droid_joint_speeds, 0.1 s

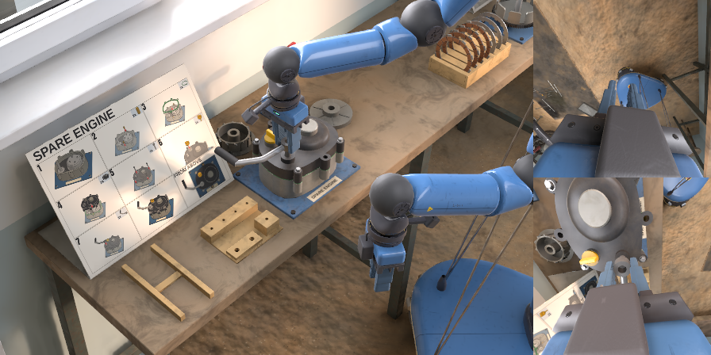R joints -21 40 53 -3 -98 156, 606 -26 155, -7 -7 -99, -71 71 0, 29. L joints 21 6 104 0 -110 -12, 440 355 148, 0 0 -100, 16 -99 0, 24. Torso joints 791. Base. Camera 655 1375 1402, 0 -72 -70, -100 0 0

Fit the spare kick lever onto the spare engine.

[0.00, 0.01, -0.16, 0.00, 0.15, 0.01, 1.00, 0.00, 0.00, -0.01, 0.00, 0.00, 0.00, 0.75, 0.000, 0.000, 0.000, 0.00]
